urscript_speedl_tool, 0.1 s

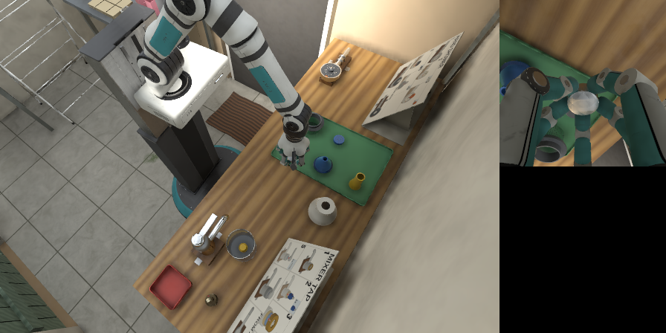R 83 907 472, 0 100 -1, -51 1 86, 26, tips 0 -21 146, 21 -7 145, 13 17 146, -12 17 146, -20 -7 146. Base. Camera 1066, -8 90 44, 100 8 0

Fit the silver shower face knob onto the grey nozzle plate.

speedl(in_tool([-0.240, 0.138, 0.030, -0.01, 0.00, -0.72]), a=5)
rq_move(237)
set_thumb([0.000, 0.000, 0.000])
set_index([0.000, 0.000, 0.000])
set_middle([0.000, 0.000, 0.000])
set_ring([0.000, 0.000, 0.000])
set_little([0.000, 0.000, 0.000])
set_base([0.000, 0.000, 0.00])
